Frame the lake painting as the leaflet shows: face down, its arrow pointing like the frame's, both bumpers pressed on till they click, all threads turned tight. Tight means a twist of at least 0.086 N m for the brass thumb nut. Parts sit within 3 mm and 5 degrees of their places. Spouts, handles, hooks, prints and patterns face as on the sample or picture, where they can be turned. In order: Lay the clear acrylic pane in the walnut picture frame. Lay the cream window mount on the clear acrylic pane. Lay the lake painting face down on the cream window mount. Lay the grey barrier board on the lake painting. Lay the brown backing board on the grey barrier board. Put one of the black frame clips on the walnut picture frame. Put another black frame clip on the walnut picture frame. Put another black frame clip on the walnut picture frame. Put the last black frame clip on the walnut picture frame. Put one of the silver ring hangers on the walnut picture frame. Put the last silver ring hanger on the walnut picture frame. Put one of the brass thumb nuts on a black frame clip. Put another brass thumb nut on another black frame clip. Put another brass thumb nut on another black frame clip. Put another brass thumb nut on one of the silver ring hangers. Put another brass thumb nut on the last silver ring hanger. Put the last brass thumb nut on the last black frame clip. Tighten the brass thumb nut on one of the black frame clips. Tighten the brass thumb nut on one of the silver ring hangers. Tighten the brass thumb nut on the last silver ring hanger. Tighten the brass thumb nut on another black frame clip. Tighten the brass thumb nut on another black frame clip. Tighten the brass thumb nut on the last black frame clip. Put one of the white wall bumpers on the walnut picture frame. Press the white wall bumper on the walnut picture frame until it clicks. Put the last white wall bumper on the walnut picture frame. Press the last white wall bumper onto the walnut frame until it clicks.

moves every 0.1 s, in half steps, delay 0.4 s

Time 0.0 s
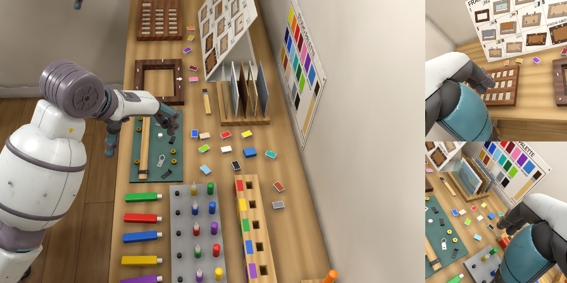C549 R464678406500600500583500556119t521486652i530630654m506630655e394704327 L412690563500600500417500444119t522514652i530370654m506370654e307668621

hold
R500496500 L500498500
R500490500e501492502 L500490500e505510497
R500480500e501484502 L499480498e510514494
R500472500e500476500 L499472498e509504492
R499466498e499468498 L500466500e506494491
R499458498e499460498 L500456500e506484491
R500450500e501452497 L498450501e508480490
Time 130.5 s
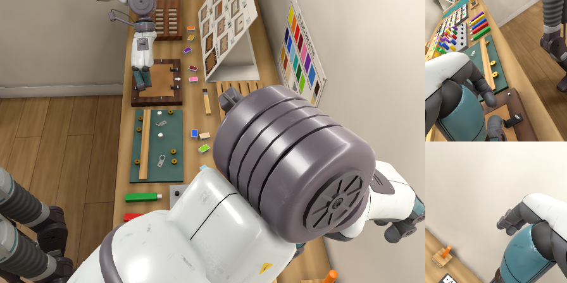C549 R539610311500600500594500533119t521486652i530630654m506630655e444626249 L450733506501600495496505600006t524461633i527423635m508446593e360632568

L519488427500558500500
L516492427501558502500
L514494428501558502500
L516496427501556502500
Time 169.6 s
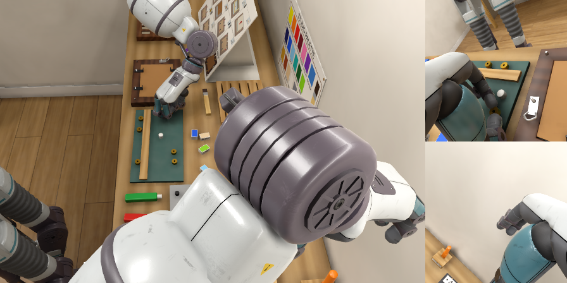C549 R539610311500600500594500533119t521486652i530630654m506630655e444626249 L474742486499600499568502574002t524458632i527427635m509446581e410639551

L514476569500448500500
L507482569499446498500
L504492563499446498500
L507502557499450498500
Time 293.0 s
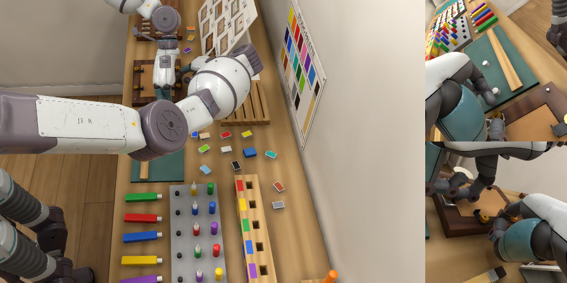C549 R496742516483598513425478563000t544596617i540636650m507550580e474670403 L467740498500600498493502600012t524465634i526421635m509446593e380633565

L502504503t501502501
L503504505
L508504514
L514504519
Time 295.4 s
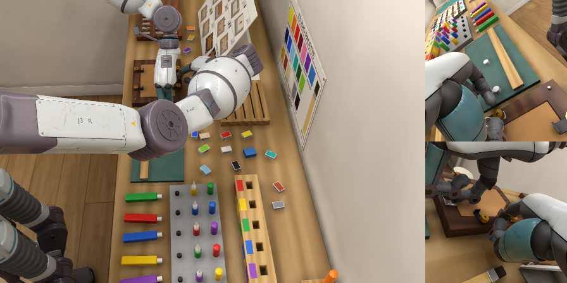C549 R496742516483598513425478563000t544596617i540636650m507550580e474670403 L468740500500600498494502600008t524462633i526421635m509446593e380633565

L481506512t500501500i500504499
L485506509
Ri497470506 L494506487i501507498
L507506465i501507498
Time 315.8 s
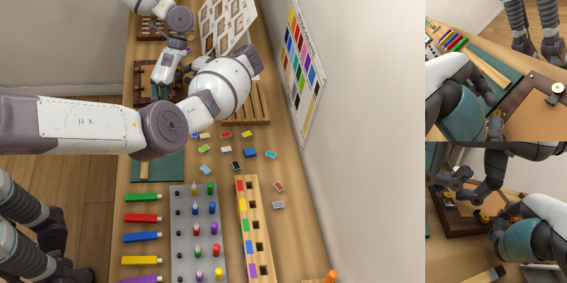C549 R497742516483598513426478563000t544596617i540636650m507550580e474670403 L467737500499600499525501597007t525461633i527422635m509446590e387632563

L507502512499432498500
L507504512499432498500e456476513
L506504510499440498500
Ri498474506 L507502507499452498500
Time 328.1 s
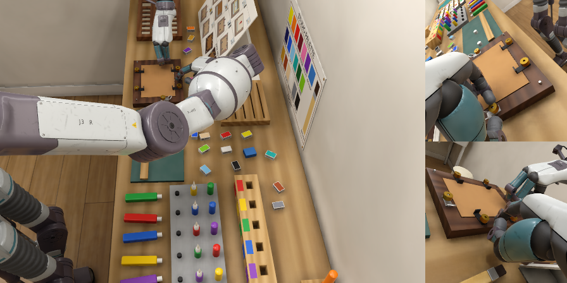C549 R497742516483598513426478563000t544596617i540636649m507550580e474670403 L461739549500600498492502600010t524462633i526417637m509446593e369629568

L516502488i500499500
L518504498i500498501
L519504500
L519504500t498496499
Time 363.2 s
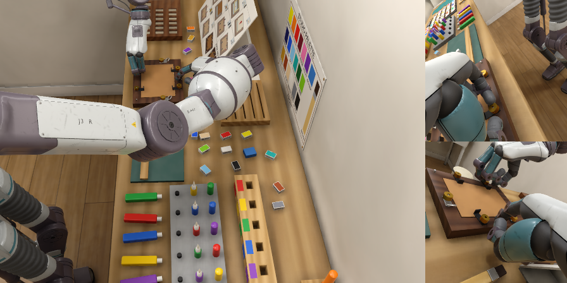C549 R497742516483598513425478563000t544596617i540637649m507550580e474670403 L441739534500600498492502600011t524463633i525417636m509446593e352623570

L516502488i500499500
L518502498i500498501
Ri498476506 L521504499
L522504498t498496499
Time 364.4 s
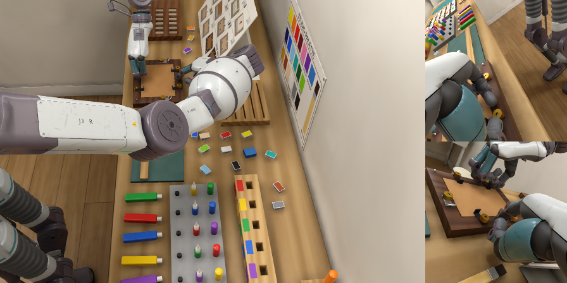C549 R497742516483598514425478563000t544596617i540637649m507550580e474670403 L443740531500600498492502600008t523461633i526421635m509446593e354625570

L510502513t500502500
L514502519
L506504517
Ri498475507 L493504511
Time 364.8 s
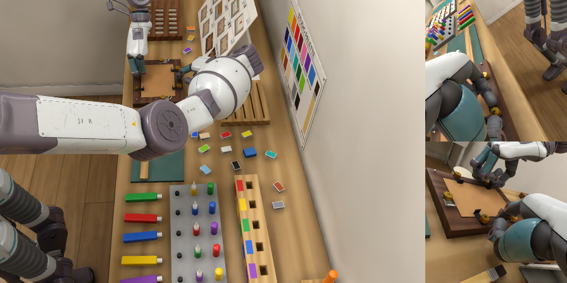C549 R497742516483598513425478563000t544596617i540636649m507550580e474670403 L443740532500600498492502600008t524461633i526421635m509446593e354625570

L484504508
L479504508i500502499
L479506511i500504498
L484506508
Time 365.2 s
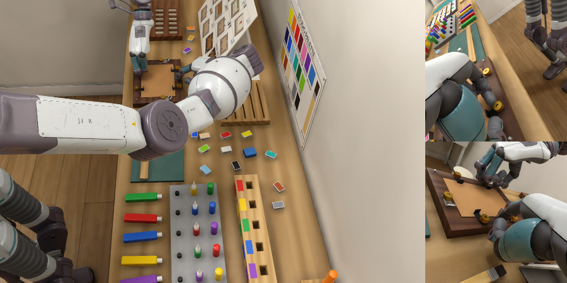C549 R497742516483598513425478563000t544596617i540637649m507550580e474669403 L444740534500600498492502600010t524463633i526419636m509446593e354625570

L494506487i501507498e498494501
Ri498474507 L506506464e510498501
L515504467i500502499
Ri497474506 L515504486i500499500
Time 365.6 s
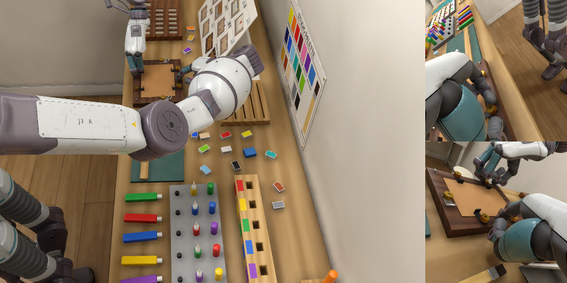C549 R497742516483598513425478563000t544596617i540637649m507550580e474669403 L440739535500600498492502600012t524463633i525416636m509446593e351624570

L518502498i500498501
L522504501t499497499
L523504500t498496499
Ri497476506 L520504502
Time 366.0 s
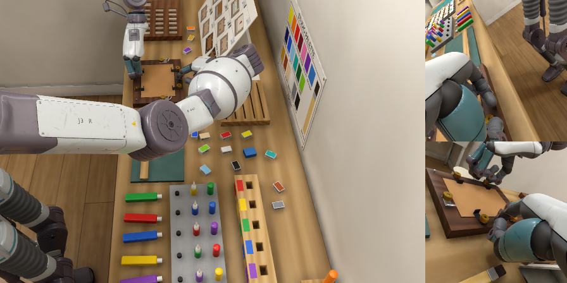C549 R497742516483598514425478563000t544596617i540636650m507550580e474670403 L441740529500600499492501600011t525465634i526423634m509446593e353623570

L513504518t498495499
L505504535
Ri498475506 L496502531
Ri498475506 L489504516t500501500
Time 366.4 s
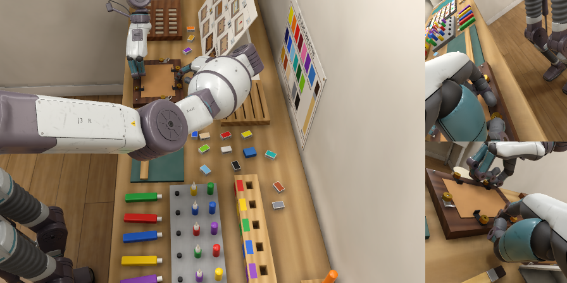C549 R496741516483598514425478563000t544596617i540635650m507550580e474670403 L444740530500600499492501600012t525466634i526421635m509446593e355624570

L484504508
L479506508i500502499
L479506511
L482506509i500504498
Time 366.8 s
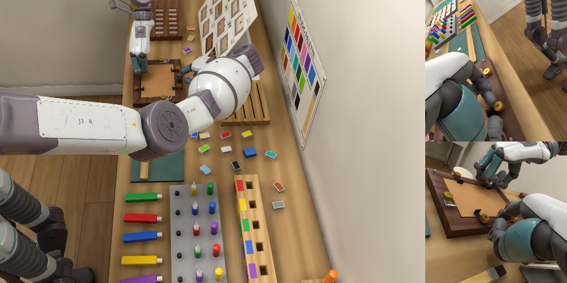C549 R497741516483598514425478563000t544596617i540636650m507550580e474670403 L444740534500600498492502600008t524461633i526420636m509446593e355624570

L494506487i501506498
L506506464i501507498
L513504468i500502500
L516504488i500499500
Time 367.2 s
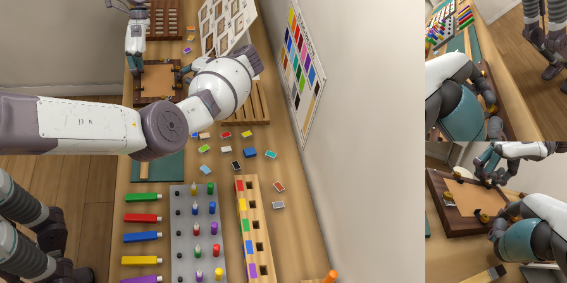C549 R497742516483598514425478563000t544596617i540636650m507550580e474670403 L440739535500600499492501600011t524462633i525417636m509446593e351623570

L520504497i500498501
L521504499
L521502499t498496499
L520504502
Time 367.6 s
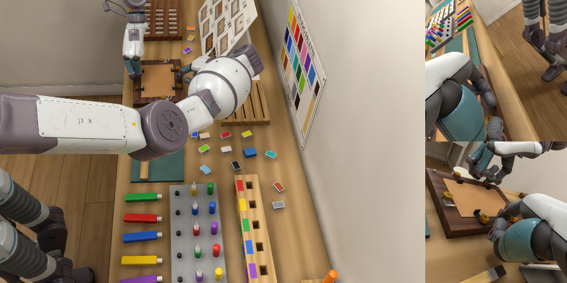C549 R497742516483598514425478563000t544596617i540636650m507550580e474670403 L440740530500600499492501600010t525465634i526423635m509446593e352624570

L513504518t498495498
L505504535t499495498
Ri497476506 L496504531t500498499
L489504516t501501501
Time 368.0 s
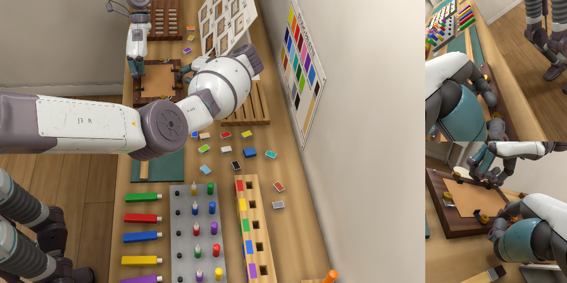C549 R497741516483598513425478563000t544596617i540636650m507550580e474670403 L444740530500600499492501600012t524466634i526421635m509446593e355625570

L484504508t501502501
L479504508i500502499
L481504512
L485506509i500504498
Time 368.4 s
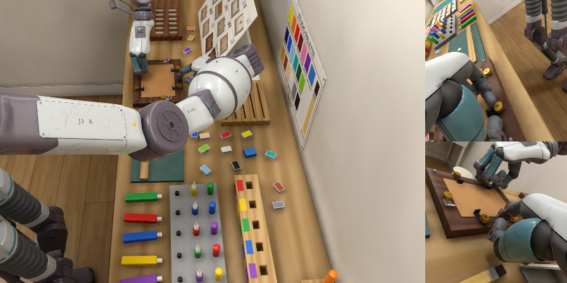C549 R497742516483598513425478563000t544596617i540636649m507550580e474670403 L444740534500600498492502600008t523461632i526420636m509446593e354625570

Ri498475506 L494506487i501506498
L506504464e507498500
L515504467i500501500e514498501
L516502488i500499501
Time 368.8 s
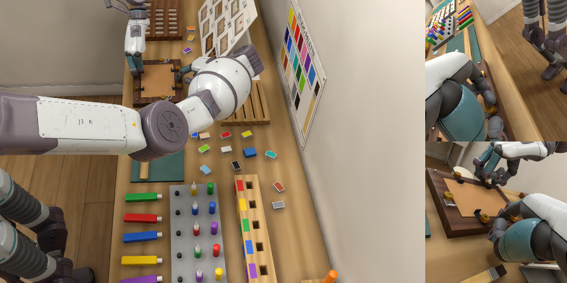C549 R497742516483598513425478563000t544596617i540637649m507550580e474670403 L440739535500600498492502600011t524463633i525417637m509446593e351624570

L518504498
L522504501
L523504500t496497499
L522504501t496496499
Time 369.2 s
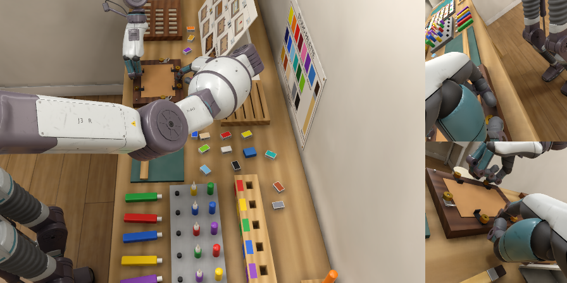C549 R497742516483598513425478563000t544596617i540636649m507550580e474669404 L440740529500600499492501600010t526464634i526422635m509446593e353623570

L510504508t495495498
L496504517t496494498
Ri498476506 L492504517
Lt500497499
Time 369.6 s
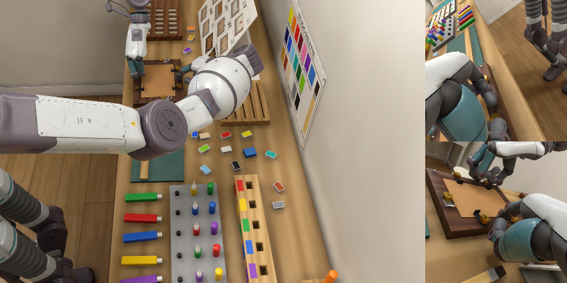C549 R497741516483598513425478563000t544596617i540636650m507550580e474669403 L443740530500600499492501600012t526466634i526421636m509446593e355624570

Lt502501501
Lt502502501
L504504502500496500500t502501501i500501500
Ri497475507 L502504503500478500500t501499499i500502499
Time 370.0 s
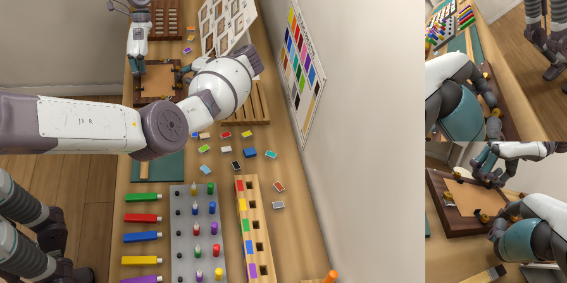C549 R497742516483598513425478563000t544596617i540636649m507550580e474669403 L443740532500600498492502600007t522461632i526421636m509446593e354624570

L500504504498456501500t501496498i501505498m500500498
L500504504498438501500t500499500i500501500m499500500
L501504506499430498500
L501504506499436498500
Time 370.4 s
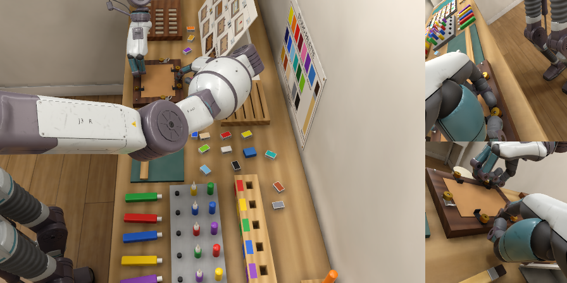C549 R497742516483598513425478563000t544596617i540636649m507550580e474669403 L443740532500600499489501599008t524462633i526422636m509446593e352624570

L500504504499452498500i500501501m500500501
L502504503499474498500t500496500i500505500
L501504502499490498500
Lt500501500i501506500
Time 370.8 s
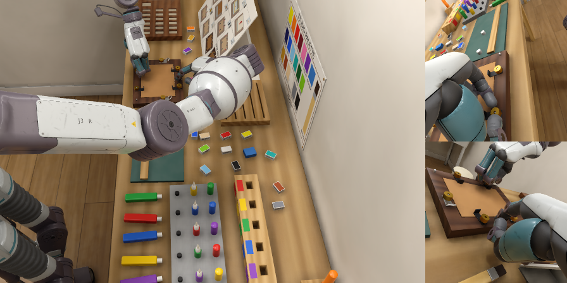C549 R497742516483598513425478563000t544596617i540636650m507550580e474669403 L443740532500600499446501584005t524460633i527424635m508446592e342620570

Lt501498499i501502499
Lt501493497i501507496m500500497
Lt502486494i502511493m500501496
Ri498474506 Lt502486493i502513492
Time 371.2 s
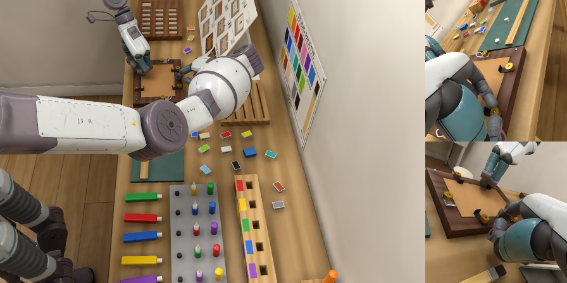C549 R497742516483598514425478563000t544596617i540636650m507550580e474669403 L443740532501600498432502573002t524459633i527426636m508446593e339619570

L502504503500504500500t502486494i503513493m500500496
L503504501500520500500m500500496
L503504501501538502500m500500496
L503506501501548502500m501500496
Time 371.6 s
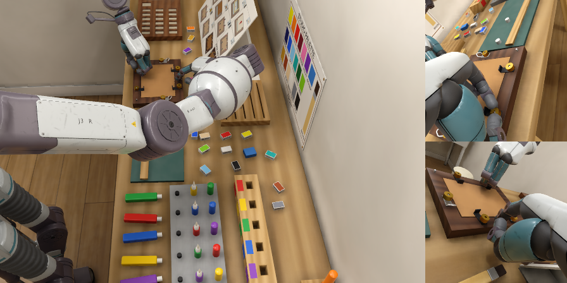C549 R497742516483598514425478563000t544596617i540636650m507550580e474669403 L443740532501600498432502573000t524458633i527428635m508446589e339619570

L503506501498550501500e542512503
L503506501498548501500m500500496
L502506499501548502500
L502506499501550502500m500500497
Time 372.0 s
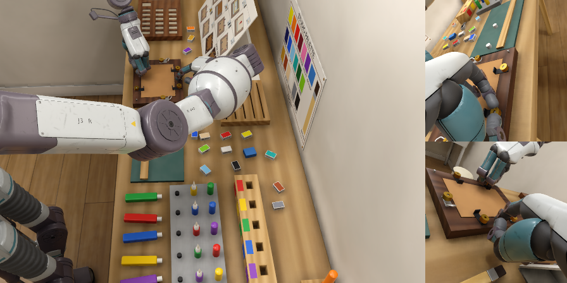C549 R497742516483598514425478563000t544596617i540636650m507550580e474669403 L443740532501600499452502588000t524457633i529428635m508446585e344621570

Ri497475506 L500506500499550503500
L501506502499548503500m500499498
L501506502501548502500
L501506502501550502500
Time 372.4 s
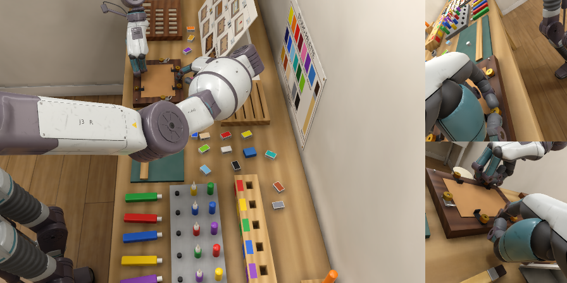C549 R497742516483598514426478563000t544596617i540636650m507550580e474670403 L443740532501600498486502599000t525457633i529428635m509446581e353624570

L501506502501546502500
L501506502501528502500
hold
hold
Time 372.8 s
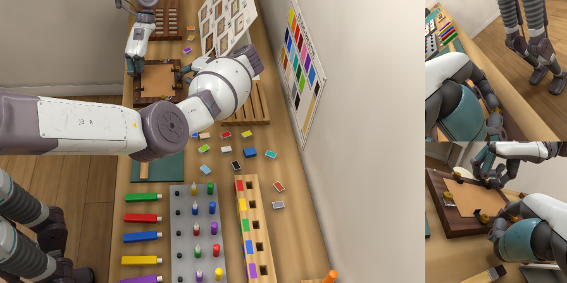C549 R497742516483598513425478563000t544596617i540636649m507550580e474670403 L443740531500600498523502597000t526457633i529428635m509445579e362627569

Lt500490495i501510495m500499500
Lt500497498i500504498
Lt500501500i500499500m500501500
Lm500501500
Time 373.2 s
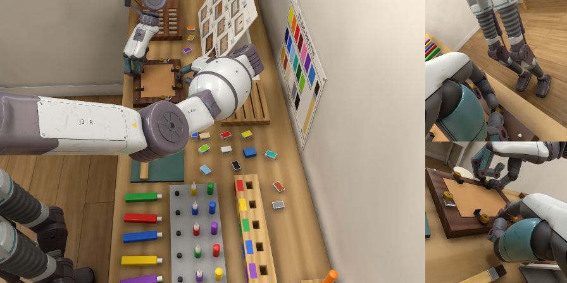C549 R497742516483598513425478563000t544596617i540636649m507550580e474670403 L443740531499600498535502594000t526457633i529428635m509445579e365627569

Lt500501500i500499500
Lt500501500i500499500
Lt500503500i500497500
Lt500503500i500497500
L502504503t500503500
